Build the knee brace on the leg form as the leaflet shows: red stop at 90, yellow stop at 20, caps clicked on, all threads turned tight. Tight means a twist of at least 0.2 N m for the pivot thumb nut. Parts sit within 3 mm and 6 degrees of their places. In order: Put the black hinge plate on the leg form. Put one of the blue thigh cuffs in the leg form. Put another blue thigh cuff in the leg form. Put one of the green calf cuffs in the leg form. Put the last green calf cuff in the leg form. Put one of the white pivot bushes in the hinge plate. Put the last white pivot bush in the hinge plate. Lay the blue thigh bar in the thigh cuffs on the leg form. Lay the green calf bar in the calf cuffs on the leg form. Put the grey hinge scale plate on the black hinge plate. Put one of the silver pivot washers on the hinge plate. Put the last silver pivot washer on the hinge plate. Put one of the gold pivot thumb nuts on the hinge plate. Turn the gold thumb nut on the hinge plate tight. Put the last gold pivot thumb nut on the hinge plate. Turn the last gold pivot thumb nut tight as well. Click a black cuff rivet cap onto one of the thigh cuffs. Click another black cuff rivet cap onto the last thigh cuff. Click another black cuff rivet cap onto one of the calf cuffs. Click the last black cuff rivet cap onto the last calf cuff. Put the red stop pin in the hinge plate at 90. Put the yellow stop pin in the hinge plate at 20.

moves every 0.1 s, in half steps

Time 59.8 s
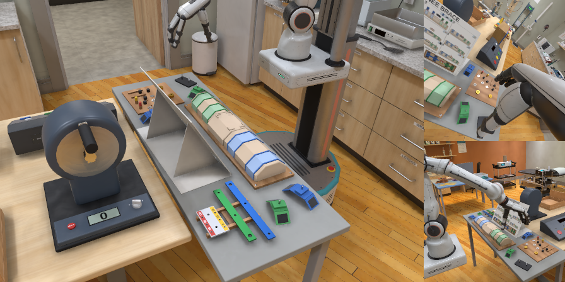C536 R483645628501600500409501459136t521485675i530648677m506649678r482650673l460647646e603535656

hold
R500500503
B500501500
R499498504 B500502500
R498498503 B500503500
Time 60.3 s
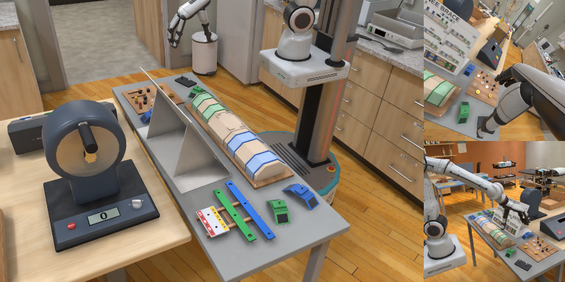C536 R483645629501600500409501459136t521485675i530648677m506649678r482650673l460647646e603535655

R498500506 B500503500
R497500508 B499504500
R495500511 B499505500
R495498511 B500506500
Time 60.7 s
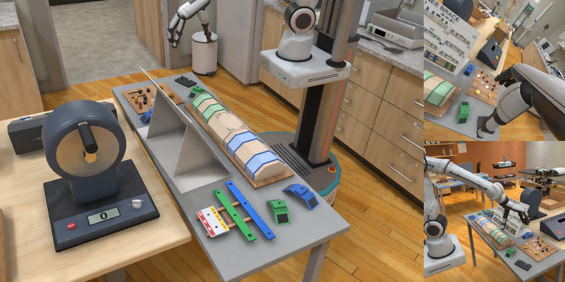C536 R483645629501600500409501459136t521485675i530648677m506649678r482650673l460647646e603535654

R493498513 B500507500
R493498513 B499508500
R494500515 B499508500
R493498517 B499509500
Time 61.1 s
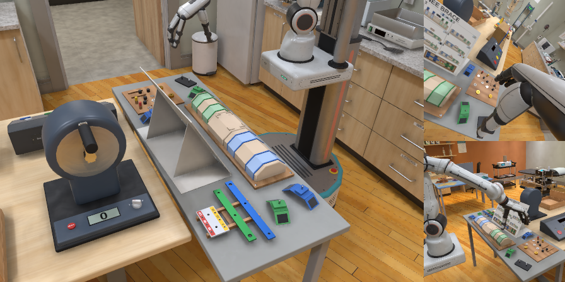C536 R483645628501600500409501459136t521485675i530648677m506649678r482650673l460647646e604535651

R490500520 B499510500
R492500519 B499510500
R492500519 B499511500
R489498522 B499512500
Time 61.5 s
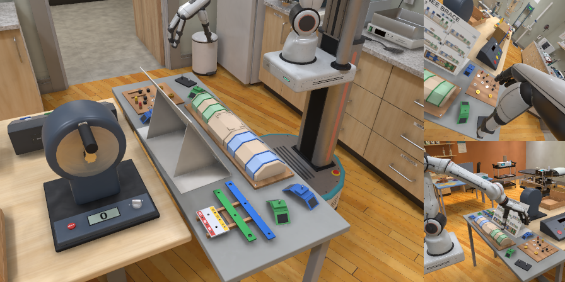C536 R483645629501600500409501459136t521485675i530648677m506649678r482650673l460647646e604535647

R488498523 B499512500
R486498522 B499513500
R488500523 B499513500
R487500525 B499514500
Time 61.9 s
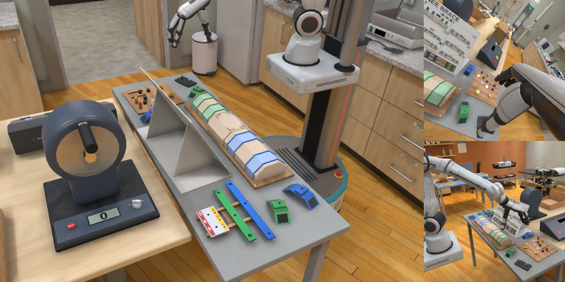C536 R483645629501600500409501459136t521485675i530648677m506649678r482650673l460647646e603535642

R486498527 B499514500
R486498527 B499515500
R489500526 B499516501
R487500528 B499516500
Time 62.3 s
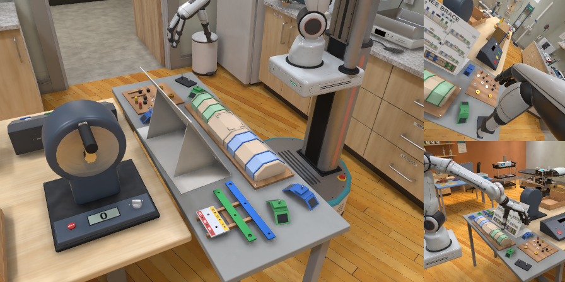C536 R483645629501600500409501458136t521485675i530648677m506649678r482650673l460647646e603535637

R485500528 B499516500
R483500530 B498516500
R485498528 B498517500
R486498530 B499517500
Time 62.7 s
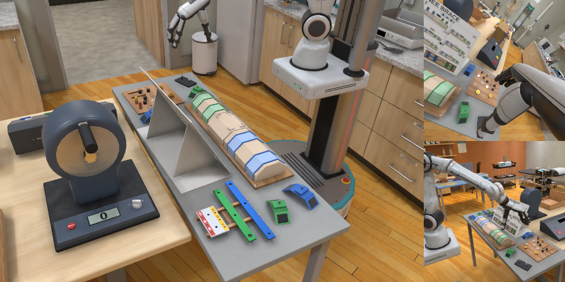C536 R483645629501600499409501458136t521485675i530648677m506649678r482650673l460647646e603536632

R485498531 B499517500
R485500531 B499517500
R485500531 B498517500
R483500530 B498517500
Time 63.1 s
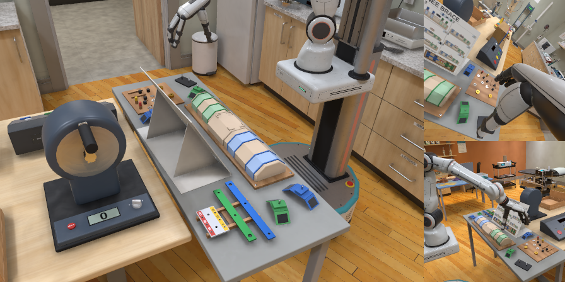C536 R483645629501600499409501458136t521485675i530648677m506649678r482650673l460647646e602536627

R485498531 B499517500
R483498530 B499518500
R483498530 B499518501
R486498530 B498517501
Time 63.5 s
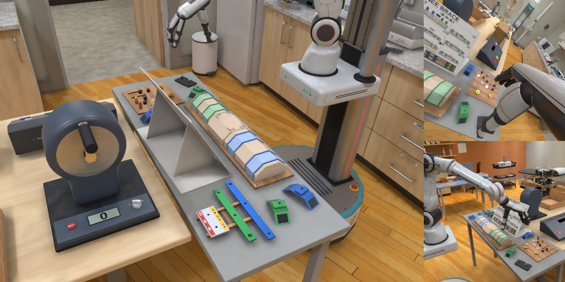C536 R483645628501600499409501458136t521484675i530648677m506649678r482650673l460647646e601538622

R486498530 B498516500
R485500531 B499517500
R485498528 B499517500
R486498527 B499517500
